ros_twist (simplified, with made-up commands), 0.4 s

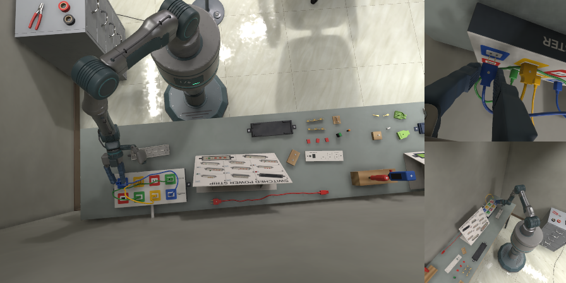R 625 -377 97, 86 -1 -50, 2 100 1, 28. Base. Camera 652 56 1307, -14 2 -99, 11 99 1

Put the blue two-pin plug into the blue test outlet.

twist: {linear: {x: 0.002, y: 0.004, z: -0.031}, angular: {x: 0.00, y: -0.03, z: 0.03}}
gripper: {position: 0.019}
cmd_vel: {linear: {x: 0.000, y: 0.000}, angular: {z: 0.000}}
